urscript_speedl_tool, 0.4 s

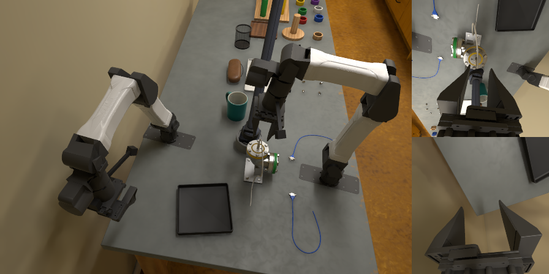R -243 767 432, 5 100 0, 94 -5 -33, 75. L 166 675 581, -16 99 2, -97 -16 16, 41. Camera 882, 0 76 65, 100 0 0

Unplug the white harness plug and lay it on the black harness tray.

speedl(in_tool([0.000, 0.000, 0.000, 0.00, 0.00, 0.00]), a=5) # right
rq_move(0) # right
speedl(in_tool([-0.006, -0.005, 0.003, 0.03, 0.00, 0.02]), a=5) # left
rq_move(129) # left
